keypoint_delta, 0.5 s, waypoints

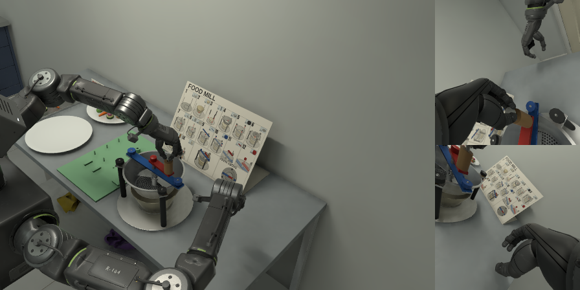R 72 876 822, -1 100 0, 27 0 96, 30, tips 12 18 105, 20 60 106, 6 60 106, -8 34 55, -18 33 50. L -108 797 982, 4 100 6, -100 5 -7, 6, tips 12 -27 104, 20 -43 104, 6 -48 105, -8 -36 47, -18 -35 43. Base. Camera 1063, 3 60 80, 100 -5 0

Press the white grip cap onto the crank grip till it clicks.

R500500500499500496501500505t500500500m500500500r500500499l500500500 L500505501505499500493500499t499489497i499502500m499511494r500500500l500500500 B500500500
